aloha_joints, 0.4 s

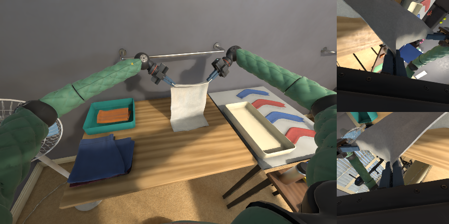R joints 66 61 -60 84 132 -95 29, 777 -411 1103, -29 76 -58, -19 -64 -74, 3. L joints 75 21 -74 88 -63 64 60, 777 -183 1102, -29 -76 -59, 19 -64 74, 3. Torso joints 730. Base. Camera 147 -22 1493, 71 -15 -69, -21 -98 0
[1.308, 0.370, -1.285, 1.536, -1.104, 1.112, 1.043, 0.03, 1.155, 1.060, -1.050, 1.472, 2.303, -1.657, 0.500, 0.03, 0.730, 0.000, 0.000, 0.000]

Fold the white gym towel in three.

[1.303, 0.371, -1.287, 1.538, -1.110, 1.106, 1.036, 0.03, 1.147, 1.059, -1.050, 1.469, 2.299, -1.655, 0.494, 0.03, 0.730, 0.000, 0.000, 0.000]
